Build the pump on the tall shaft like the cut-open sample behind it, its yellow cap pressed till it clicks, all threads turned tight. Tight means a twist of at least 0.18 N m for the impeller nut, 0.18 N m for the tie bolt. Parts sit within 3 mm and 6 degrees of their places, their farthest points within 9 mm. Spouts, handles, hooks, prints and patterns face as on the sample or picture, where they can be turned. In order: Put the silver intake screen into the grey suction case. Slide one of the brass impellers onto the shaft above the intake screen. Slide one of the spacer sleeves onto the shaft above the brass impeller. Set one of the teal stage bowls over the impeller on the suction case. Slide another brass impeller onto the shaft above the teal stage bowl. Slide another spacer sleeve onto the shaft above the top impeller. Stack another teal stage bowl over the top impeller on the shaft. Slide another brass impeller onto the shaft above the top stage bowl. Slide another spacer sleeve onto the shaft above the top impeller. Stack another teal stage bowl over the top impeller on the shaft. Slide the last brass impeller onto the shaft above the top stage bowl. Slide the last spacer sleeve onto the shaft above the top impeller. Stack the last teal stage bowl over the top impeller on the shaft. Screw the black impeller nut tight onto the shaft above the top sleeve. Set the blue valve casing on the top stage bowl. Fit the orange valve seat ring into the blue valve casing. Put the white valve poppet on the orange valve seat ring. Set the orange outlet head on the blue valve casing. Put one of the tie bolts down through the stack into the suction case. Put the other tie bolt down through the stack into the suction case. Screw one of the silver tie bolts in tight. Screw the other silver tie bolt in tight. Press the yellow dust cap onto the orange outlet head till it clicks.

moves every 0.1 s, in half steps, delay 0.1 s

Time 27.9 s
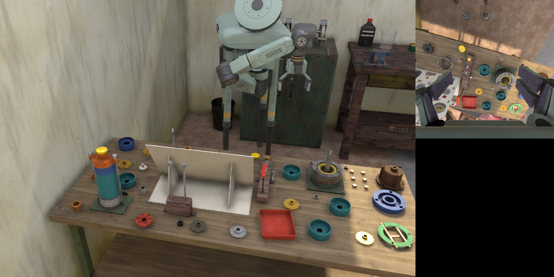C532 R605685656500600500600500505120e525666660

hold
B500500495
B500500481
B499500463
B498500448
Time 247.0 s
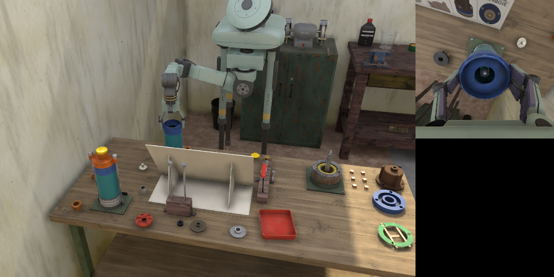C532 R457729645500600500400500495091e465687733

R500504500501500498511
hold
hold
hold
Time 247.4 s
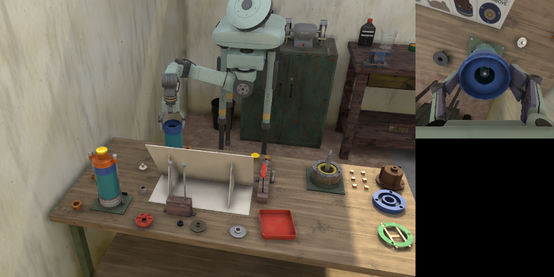C532 R457729645500600500400500495097e465687733

hold
hold
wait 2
R501476498
R501454498
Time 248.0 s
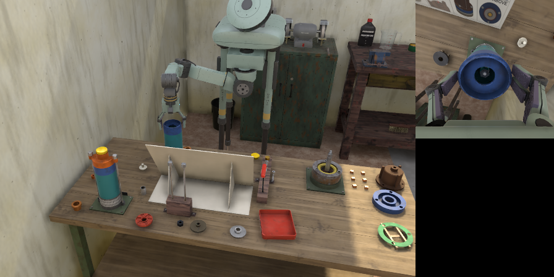C532 R457729645500600500400500495102e465687733

R499444502
R497448510
R493458533
R489472561
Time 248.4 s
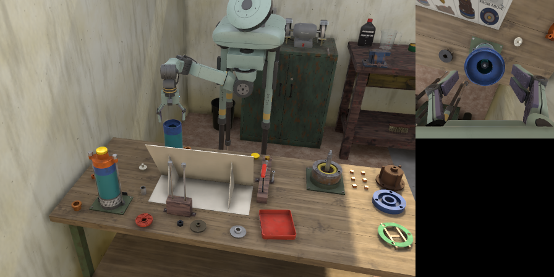C532 R457716648500600500400500495102e467681734

R490492578500498500500
R495510581500494500460e521490585
R505532575500492500460e523496584
R518552569498492499460
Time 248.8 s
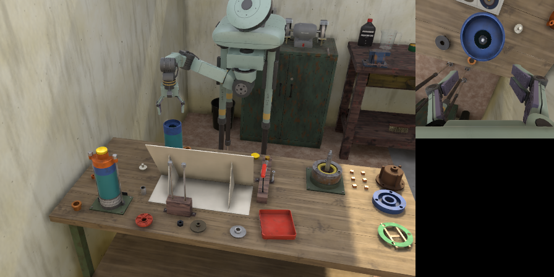C532 R455717663500600500400500492101e469680747

R532572552498490499461
R542584537498488499500
R548592524500486500500
R547596516500486500500
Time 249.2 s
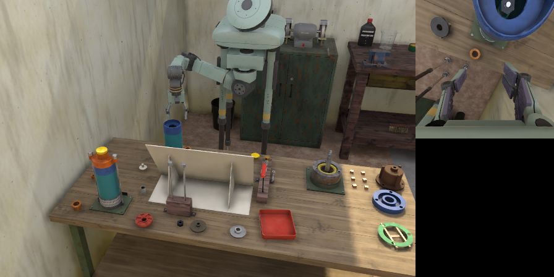C532 R462733674500600498401500484070e472688762

R542600509500486497500
R539604504500488497500
R527602496500490500500
R513598490502490501500
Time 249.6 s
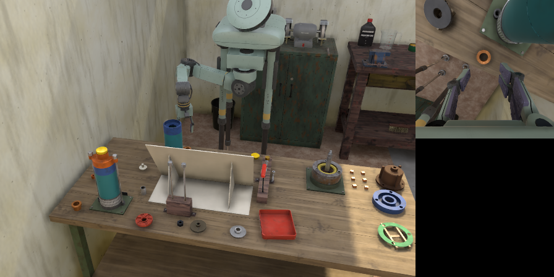C532 R471756675501600498403500474060e471699767

R505588488503492500500
R500570487503496500500
R499538492502498501500
hold
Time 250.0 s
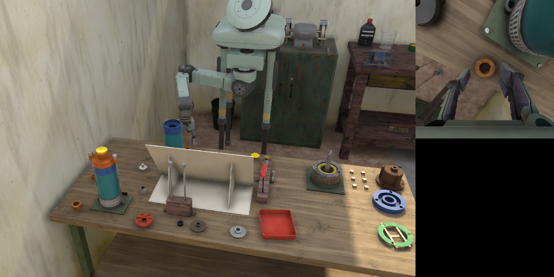C532 R472773673500600501405501469060e469708763

hold
hold
hold
hold
R499512502
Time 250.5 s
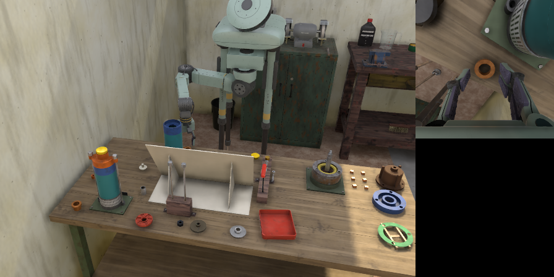C532 R472773673500600500405500469060e469708763

R499524502
R500522500
R500516500
hold
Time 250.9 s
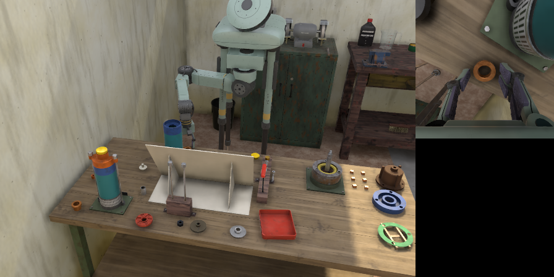C532 R472777673500600500405500469060e469709763

hold
R500500500500500500484
hold
hold
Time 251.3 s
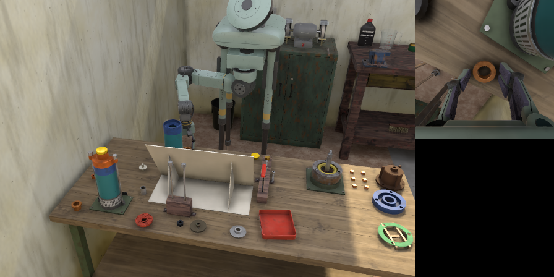C532 R472778673500600500405500469056e469710763

hold
hold
hold
R500500500500500500496
hold
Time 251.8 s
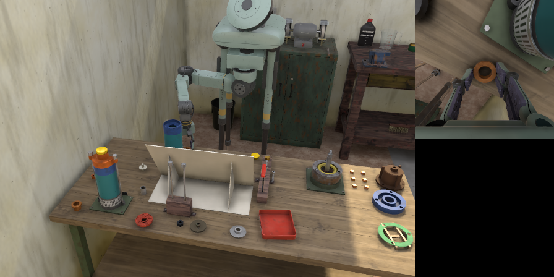C532 R472778673500600500405500469046e469710763

hold
hold
hold
R499470502500496500500
R497438503500492500500
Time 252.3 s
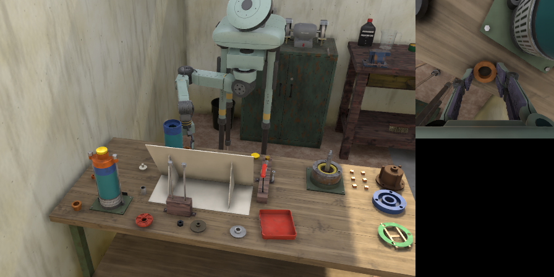C532 R472778673500600500405500469046e469710763

R495412506500490500500
R494400508500488500500
R492390506500486500500e508456506
R493390505500484500500
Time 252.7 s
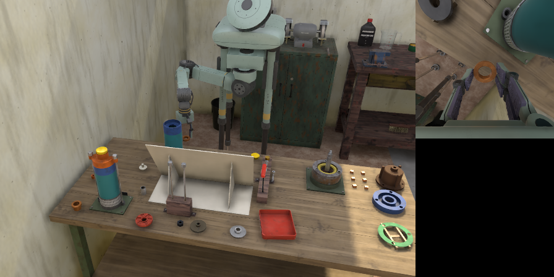C532 R471758674500600500408500461046e470701765

R492390501500482500500
R490388500501482498500
R489392494501482498500e510434485
R487394487500480500500e515422482
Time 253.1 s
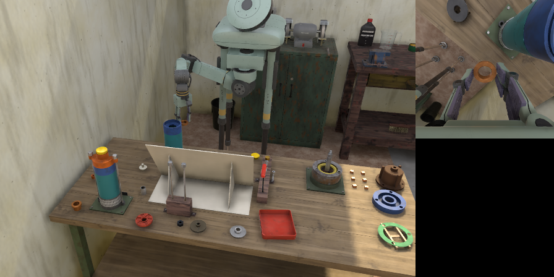C532 R469730674500600500415500448046e472687763

R484404476500480500500e507438467
R479418462500482500500e496460452
R475446445500482500500e487476437
R472468430500482500500e483484426
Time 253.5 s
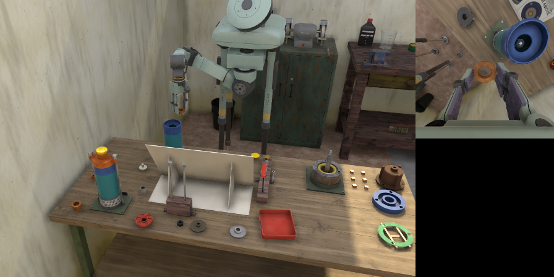C532 R465714668500600500422500437046e473678756

R471494422500484500500
R470512420499486502500
R474524429499488502500
R479526438499490502500
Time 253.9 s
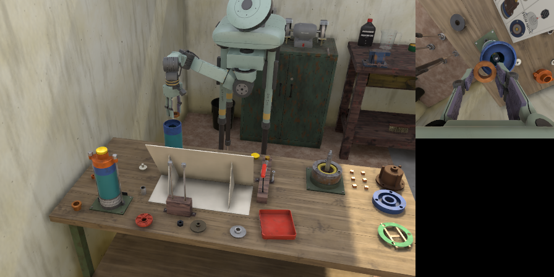C532 R459714650501600501431501428046e468677736

R488518464
R495508491499498502500
R499500502
hold
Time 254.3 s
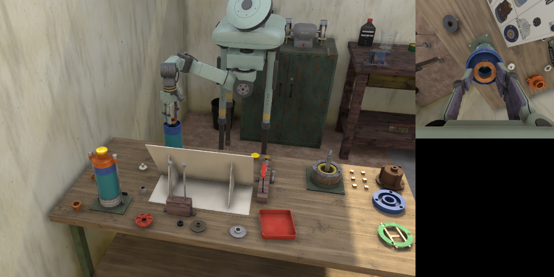C532 R457716645501600500433501426046e468678731

R500500500499500502500
R502504501496500505500
R502506501494500508500
R500508503490500509500
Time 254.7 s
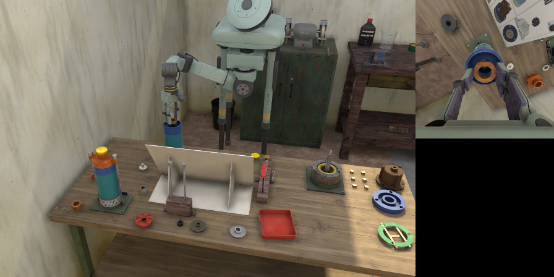C532 R457717645498600498433497426046e468679733

R502512504488500511500
R502516504490500509500
R502518501491500508500
R502516501
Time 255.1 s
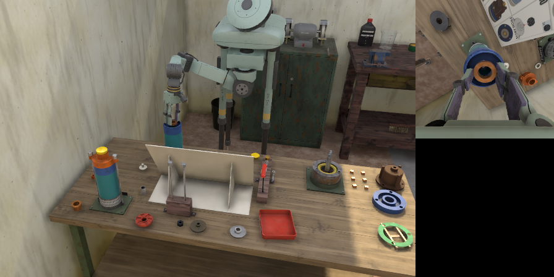C532 R458720646491599490434486426046e468680739

R502514501
R500508500
hold
hold
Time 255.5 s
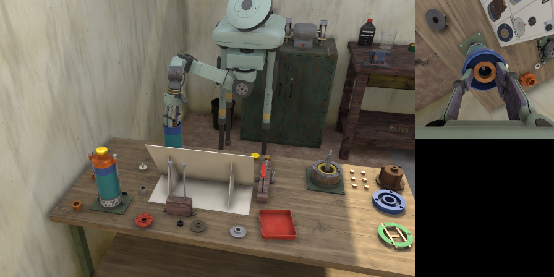C532 R458722646490599489434485426046e467682741

hold
R500500500500500500510
R500500500500500500503
hold
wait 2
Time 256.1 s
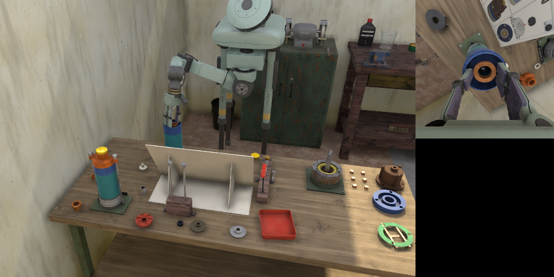C532 R458722646490599489434485426049e467682741

hold
R500496500503500497500
R498492499506500492500
R497490497510500491500
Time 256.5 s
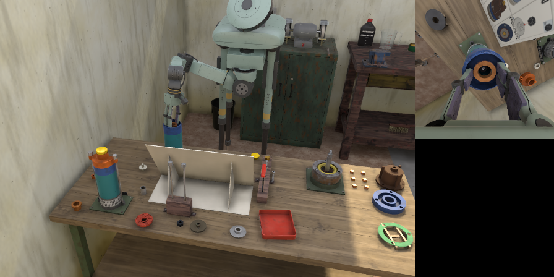C532 R458722646490599489434485426049e467682740

R497494497512500489500
R500496497512500489500
R500496497509500492500
R498498499505500497500
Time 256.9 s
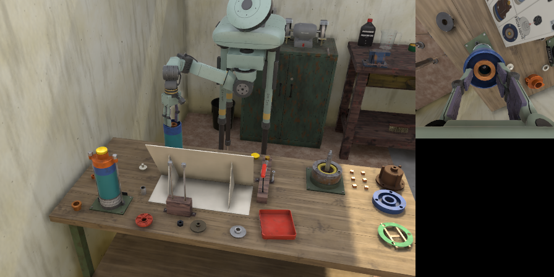C532 R457720645498600497433497426049e467681734

hold
R500500500
R501500498500500500475
hold
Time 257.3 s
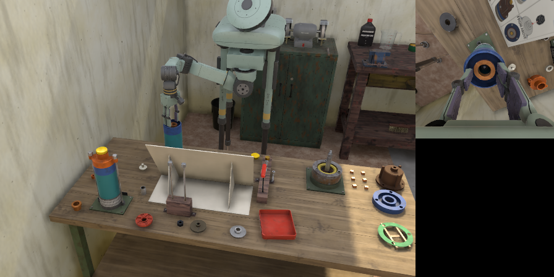C532 R457720645500600500433500426049e467680732

R500500500
hold
hold
hold
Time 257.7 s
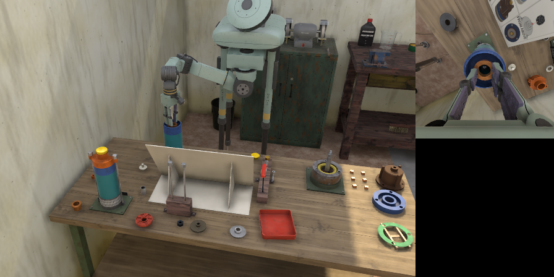C532 R457720645500600500433500426025e467680732

hold
R500510500
R500520500
R500522500
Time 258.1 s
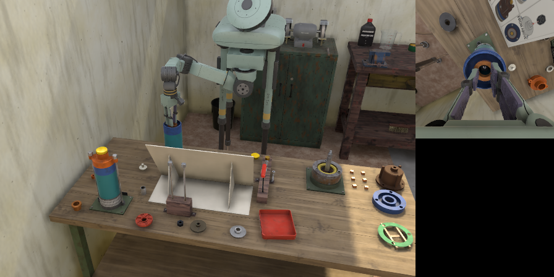C532 R457721645500600500433500426024e467681733

R500526500
R500534500
R500542500
hold
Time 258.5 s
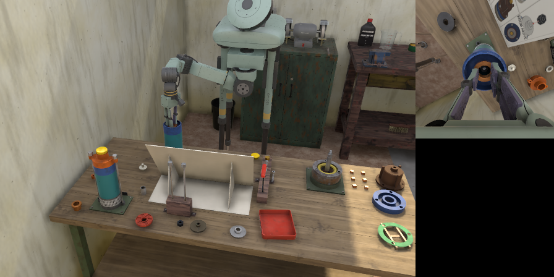C532 R457722645499600499433499426024e467681733

hold
R500514500
R502490501501498498500
R496470499500496500500
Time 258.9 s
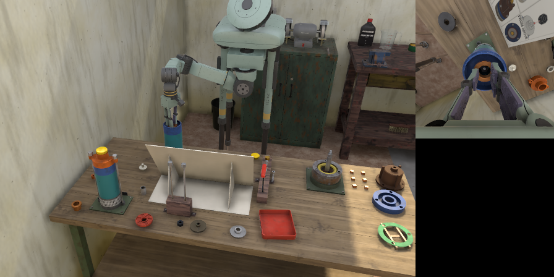C532 R457722645500600500433500426024e467681733

R484456497500496500500
R458464491502494501500
R430478484502492501504
R418492483500492500500
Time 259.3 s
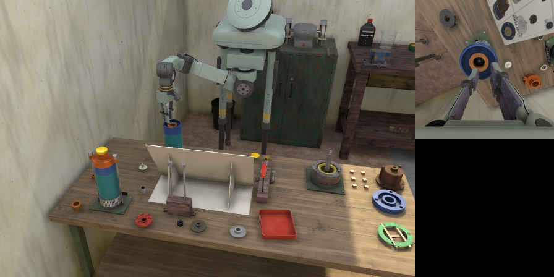C532 R451715644500600501436500423024e468679729

R418502483499492502500
R426524483500490503500
R437546482500490503500
R446568481500490503500
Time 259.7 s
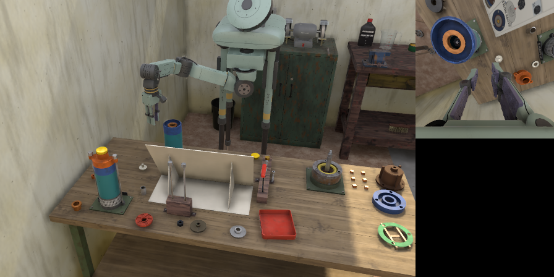C532 R433719639500600501442501418028e467682719

R454582480499490502500
R464592481499492502500
R468600482499492502500
R473604483500492500500
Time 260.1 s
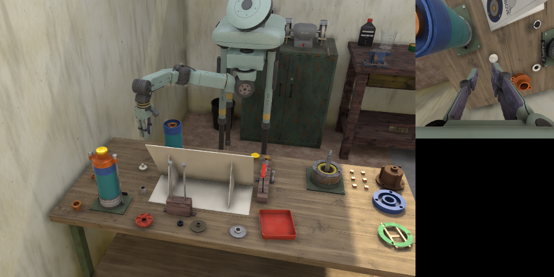C532 R425735635500600501447500415028e465689715

R476600482500492500500
R478596482499492502500
R479592485499494502500
R483580489497494500500
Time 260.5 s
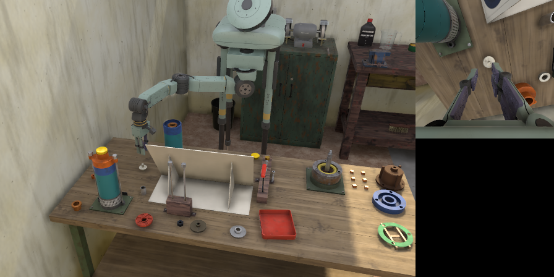C532 R420757632500600501452501412028e464700710

R486564491
R491536495
R498512496
hold
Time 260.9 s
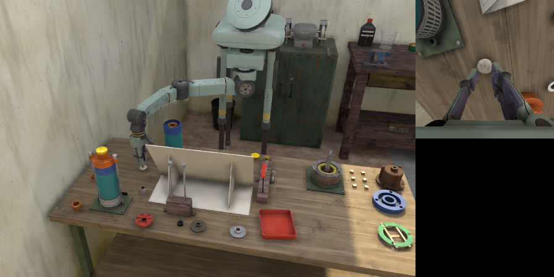C532 R417768630500600500454500411028e464708707

hold
hold
hold
R499518502
R499534502
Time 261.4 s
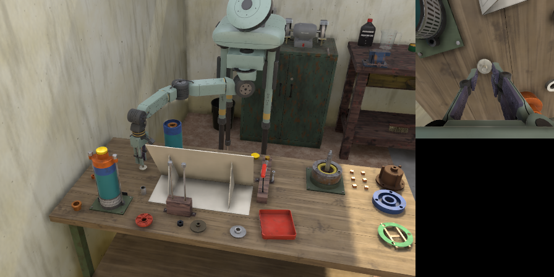C532 R418768630500600500454500411028e464707708

R500536500
R500524500
R500512500
hold
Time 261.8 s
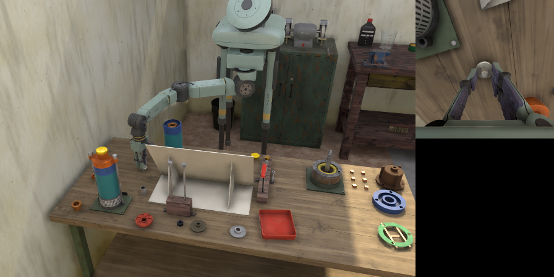C532 R417775630500600500454500411028e464711708

hold
R500500500501500498480
hold
hold
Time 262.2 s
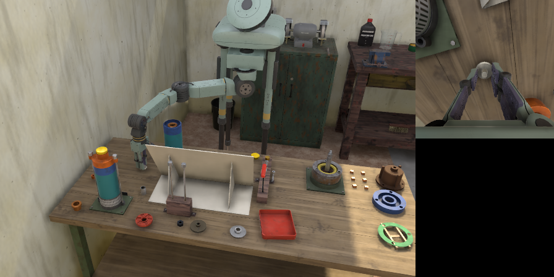C532 R417775630500600500454500411027e464711707

hold
hold
hold
hold
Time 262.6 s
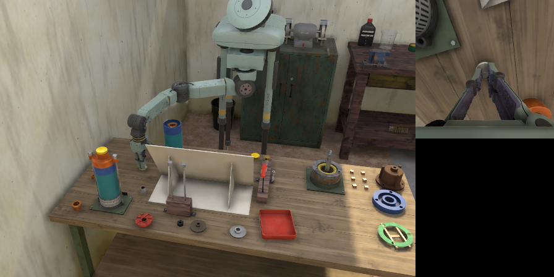C532 R417775630500600500454500411011e464711707

R500500500499500502497
hold
hold
hold
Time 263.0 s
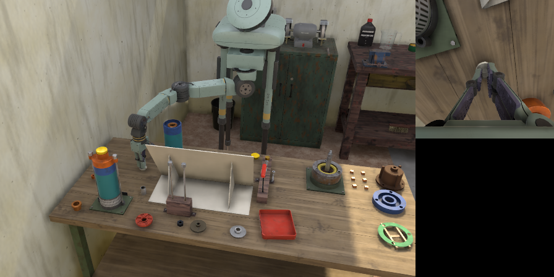C532 R417775630500600500454500411010e464711708

hold
hold
hold
hold
R503472500
